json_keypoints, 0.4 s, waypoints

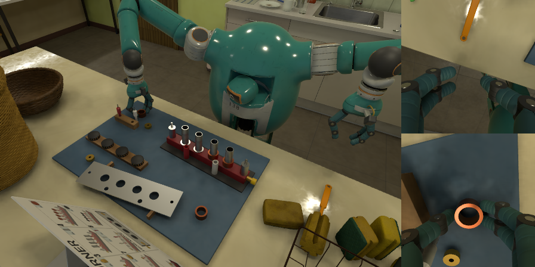R 237 -423 31, 0 0 -100, -91 41 0, 31, tips 0 -25 146, 12 23 147, -12 23 147. L 319 314 190, 0 0 -100, 3 -100 0, 32, tips 0 25 145, 12 -24 147, -12 -24 147. Base. Camera 970 66 683, -71 -21 -67, -31 95 2
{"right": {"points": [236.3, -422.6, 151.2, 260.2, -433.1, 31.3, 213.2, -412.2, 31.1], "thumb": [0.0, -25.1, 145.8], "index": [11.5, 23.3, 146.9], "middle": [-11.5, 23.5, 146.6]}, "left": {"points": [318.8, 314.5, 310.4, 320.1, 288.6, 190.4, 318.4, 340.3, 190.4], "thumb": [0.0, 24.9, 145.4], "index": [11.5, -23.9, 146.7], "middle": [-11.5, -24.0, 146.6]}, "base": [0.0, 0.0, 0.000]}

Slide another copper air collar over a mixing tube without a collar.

{"right": {"points": [236.4, -422.7, 153.5, 252.3, -429.7, 33.6, 221.2, -415.9, 33.5], "thumb": [0.0, -11.5, 141.7], "index": [11.5, 12.6, 144.2], "middle": [-11.5, 12.8, 143.8]}, "left": {"points": [318.9, 314.4, 310.4, 320.1, 288.3, 190.4, 318.4, 340.4, 190.4], "thumb": [0.0, 25.0, 145.4], "index": [11.5, -24.3, 146.6], "middle": [-11.5, -23.8, 146.5]}, "base": [0.0, 0.2, 0.000]}
